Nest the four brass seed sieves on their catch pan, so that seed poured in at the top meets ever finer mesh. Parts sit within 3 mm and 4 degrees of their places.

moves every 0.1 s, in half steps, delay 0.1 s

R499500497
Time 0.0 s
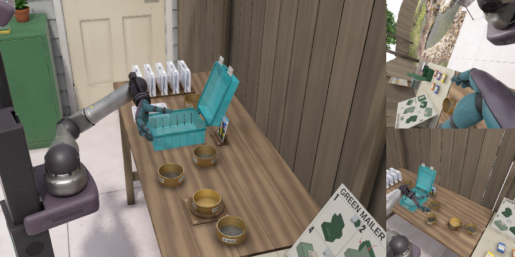C533 R468712589581503441445538426096t515488623i521606624m504606625r487607622l472604602e369750635

B503503500
B511512500
B522524500
B532534500
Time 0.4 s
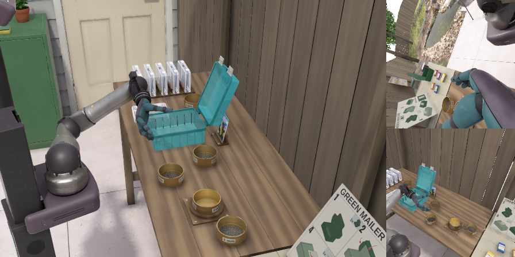C533 R468712590581503441445538426096t515488623i521606624m504606625r487607622l472604602e369750637

B538540500
B540543500
R501498496 B538541500
B533535500
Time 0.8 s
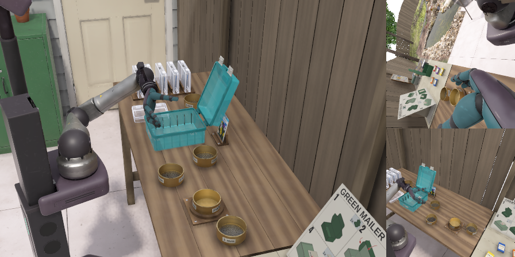C533 R473712616581503441445537426096t515488623i521606624m504606625r487607622l472604602e373750658

B525526500
B514515500
hold
hold
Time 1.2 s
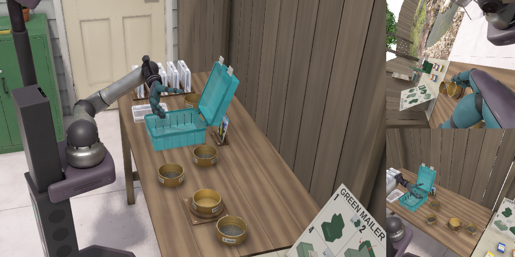C533 R476712629581503441444537426096t515488623i521606624m504606625r487607622l472604602e377750674

hold
hold
hold
hold
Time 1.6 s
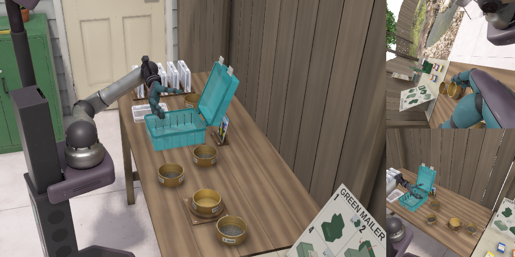C533 R475712628581503441445538426096t515488623i521606624m504606625r487607622l472604602e377750673

hold
R503504497494490506500t500505501i500495501m500494500r500494500l500496502
R506510496486478516500t500512501i500488501m500488500r500488500l500491505
R512518496473464527500i500486501m500488500r500488500e433504480
R514522497464452534500t500513500i500489500m500488500r500488500l501494503
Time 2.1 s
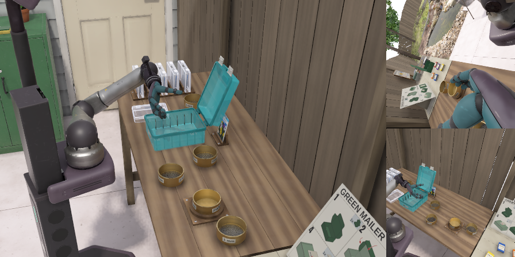C533 R476713628583504445447534422091t515493624i521599626m504600625r488600622l472600604e375751673

R520526497458444540500t500512500i500489500m500488500r500488500l501492503
R522528497452438544500t500513500i500489500m500488500r500488500l501490502
R524528498450436546500t500513500i500489500m500488500r500488500l500489502
R524526498447434547500t500511500i500488500m500488500r500488500l500488500
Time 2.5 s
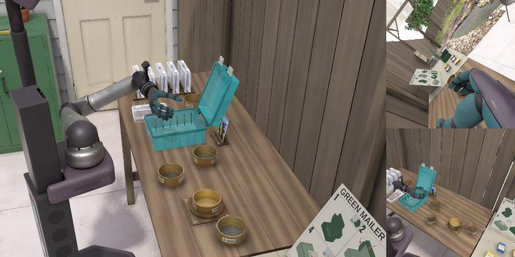C533 R480717629594513469468505405060t515509624i521584626m504585625r488585622l473589609e361751668

R523524500445436546500t500510500i500488500m500488500r500488500l500489500
R523522500444436544500t500509500i500487500m500488500r500488500l500489500
R525522501444436544500t500509500i500494500m500495500r500495500l500489500
R525522501443436541500t500503500i500496500m500495500r500495500l500496500
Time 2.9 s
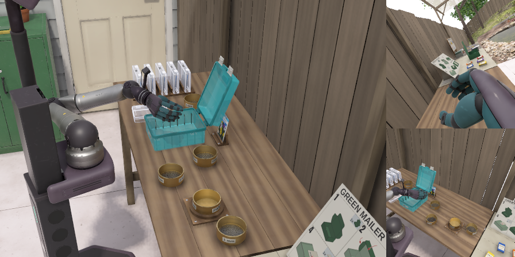C533 R483721630595530494501476403035t515521624i521571626m504571625r488571622l473576609e348741663

R527522501441436540500t500503500l500496500
R526522503440436538500t500503499i500496499m500498499
R528520506438436535500t501515496i500491497m500496498
R528520506439436533500t500505499i500497499m500498499
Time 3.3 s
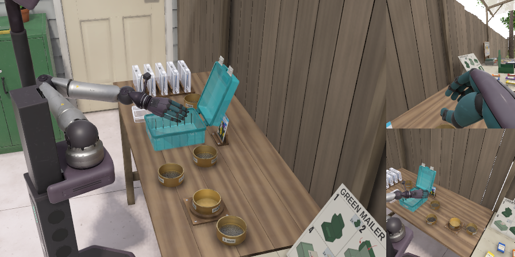C533 R487726631584553512542452423023t515527624i521565626m504565625r488565622l473568609e346710660

R527520508438434531500t501511497i500495499m500496500
R526520510439432527500t500493502i500505501m500502501e596320416
R524518509438432524500i500505501m500502501e601346409
R524520509439430521500t499492502
